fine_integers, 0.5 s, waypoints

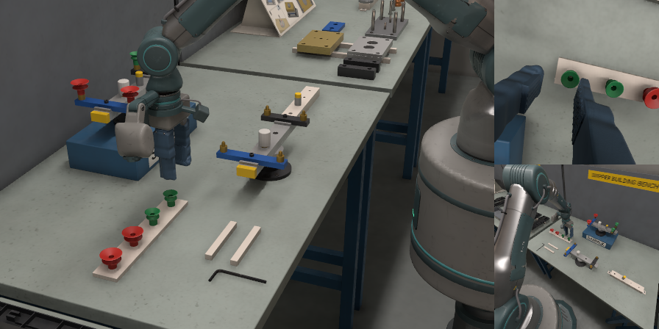R 628 211 92, 0 -1 -100, 8 100 -1, 40. Base. Camera 52 1275 744, 32 -82 -47, -93 -35 -1
62831,21139,9247,-1239,-31381,90,4013,0,0,0

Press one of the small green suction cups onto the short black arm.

63407,22146,6326,-267,-31414,-75,4014,1,3,4
